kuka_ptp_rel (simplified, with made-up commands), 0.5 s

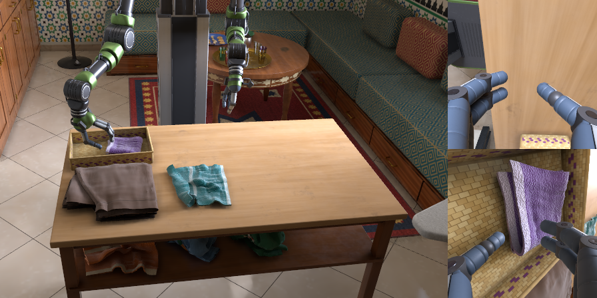R joints 29 21 59 -2 -79 -112, 525 -384 58, 7 61 -79, 9 78 62, 45, tips 0 -31 145, 12 30 147, -12 31 147. L joints -11 -20 115 1 -54 -166, 400 132 122, 0 -17 -99, 100 -1 0, 36, tips 0 27 145, 12 -27 146, -12 -26 146. Torso joints 744. Base. Camera 2204 -292 1036, -83 19 -52, 19 98 5

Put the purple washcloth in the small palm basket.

R: PTP_REL {A1 -1.19, A2 -0.61, A3 0.63, A4 -0.01, A5 -0.06, A6 1.19}
L: GRIP(36.7)
